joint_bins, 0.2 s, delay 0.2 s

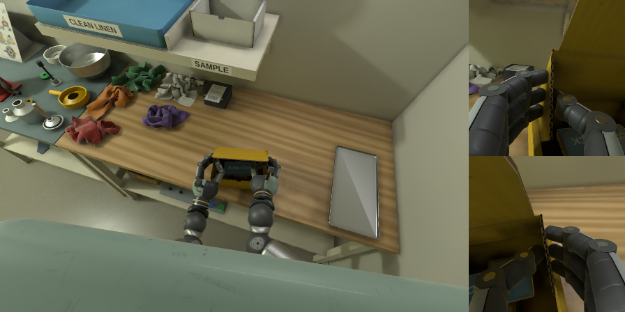R joints -1 11 -61 90 59 -18 104, 518 -50 139, 94 -4 -32, -5 -100 -3, 1, tips 0 -11 144, 23 7 145, 0 8 146, -23 10 147. L joints -3 20 -58 73 61 21 126, 505 145 141, 99 -9 14, -10 -99 2, 0, tips 0 8 144, 23 -6 146, 0 -8 146, -23 -9 145. Torso joints 927. Base. Head 8 59. Camera 120 11 838, 51 8 -86, 15 -99 0

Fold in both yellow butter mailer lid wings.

128 128 128 128 128 128 128 47 128 121 129 128 138 129 128 138 128 128 137 128 128 128 128 128 128 128 128 1 128 128 128 128 128 128 128 128 128 128 128 128 128 128 128 128 128 128
